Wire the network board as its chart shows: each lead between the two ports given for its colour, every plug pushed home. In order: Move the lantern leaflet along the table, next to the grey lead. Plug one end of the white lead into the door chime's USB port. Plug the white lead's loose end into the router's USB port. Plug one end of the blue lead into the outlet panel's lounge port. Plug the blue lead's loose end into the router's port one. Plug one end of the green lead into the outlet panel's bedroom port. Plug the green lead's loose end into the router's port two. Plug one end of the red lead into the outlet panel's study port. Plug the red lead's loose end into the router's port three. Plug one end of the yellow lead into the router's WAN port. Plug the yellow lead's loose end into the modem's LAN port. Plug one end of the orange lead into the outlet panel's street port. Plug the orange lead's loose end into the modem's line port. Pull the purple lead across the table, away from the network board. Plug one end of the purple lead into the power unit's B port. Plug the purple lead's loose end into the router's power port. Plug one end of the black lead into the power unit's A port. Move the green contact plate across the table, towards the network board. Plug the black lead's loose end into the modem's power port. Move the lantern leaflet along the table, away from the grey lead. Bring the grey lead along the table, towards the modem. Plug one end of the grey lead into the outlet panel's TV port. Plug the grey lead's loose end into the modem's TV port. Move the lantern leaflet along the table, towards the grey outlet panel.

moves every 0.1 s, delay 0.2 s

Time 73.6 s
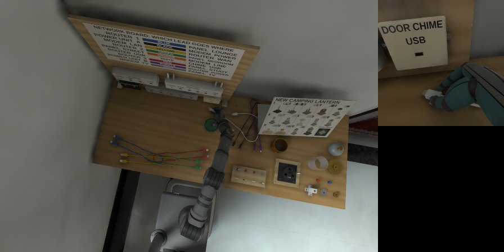C578 R543837344438564544558500581003t514528604i513551605m506537554e532762244

R501487500
hold
R500497500500499500500
R500499500
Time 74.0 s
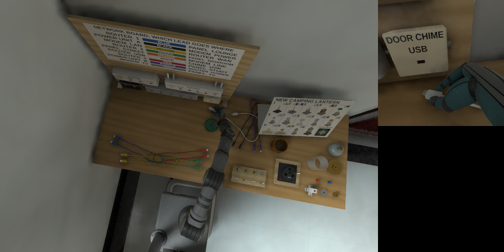C578 R543833344438564545558500581005t513528604i513551606m506538553e532760243

hold
hold
R499495492
R498490483
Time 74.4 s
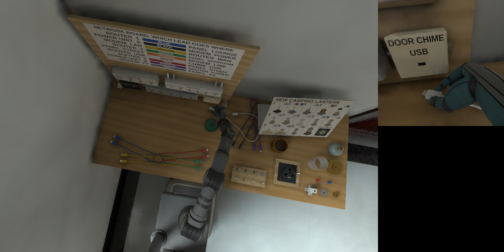C578 R543832344437564544557500582005t513528604i513551606m506538553e532759243

R496484472
R494480466
R491477464501500501500t502512497i501489497
R489474467504502501500t502514496i502487496
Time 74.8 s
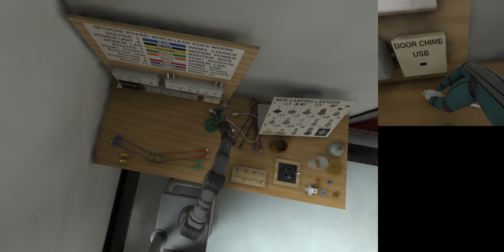C578 R542829339437564544558500582005t513528604i513551606m506538553e532754241

R488472481508504501500t502515495i502485495
R489471496511507501500t502516494i503483493
R492472511513509501500t502518493i503481492
R495474519514511502500t501512496i502487495
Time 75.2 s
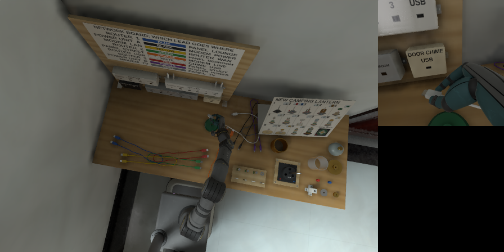C578 R539820329439561550560496580004t514529604i513552606m506538553e529742233

R498476522514512501500t501509497i502491497
R499477522513513501500
R501479520512514501500t501511497i502489497
R502481518511515501500t501513496i502487496
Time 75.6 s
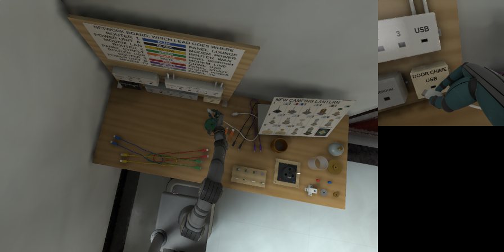C578 R537811336445551566570485570004t514528605i513552605m506538553e526740233

R504483515509516501500t501515495i502485495
R505486513508516501500t501516494i502483493
R506488510506517501500t502518493i503481492
R506490509506517501500t502519493
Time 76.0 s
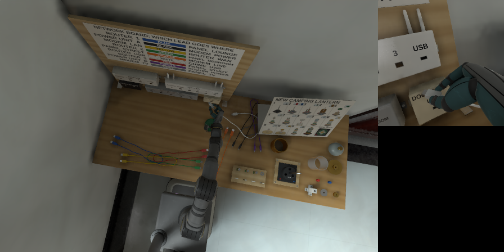C578 R539805342457542580580478555004t514528604i513551606m506538553e521740235

R506493506504518501500t502517494i503484494
R506496504502518501500t502518493i503482493
R505499500500519502500t502519493i503481492
R505502498499519503500i502481492
